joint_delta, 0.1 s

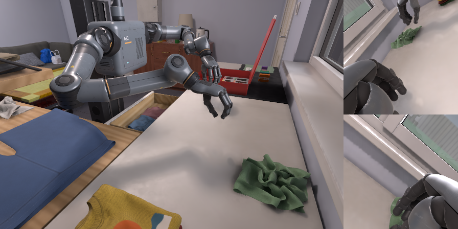R joints 21 66 -29 120 21 -58 59, 627 -270 896, 34 0 -94, 94 -2 34, 16, tips 17 31 124, 25 63 125, 6 63 125, -14 63 121. L joints 57 75 -65 133 58 -42 35, 517 67 891, 8 -11 -99, -68 72 -14, 41, tips 17 -18 124, 26 -75 125, 6 -76 125, -15 -75 121. Torso joints 553. Base. Camera 686 -876 1199, -33 82 -47, 93 37 0

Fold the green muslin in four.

R493504505509497499504500t500500500i500500500m500500500r500500500 L498505502509495499506501t500500500i500501500m500501500r500501500 B514500500
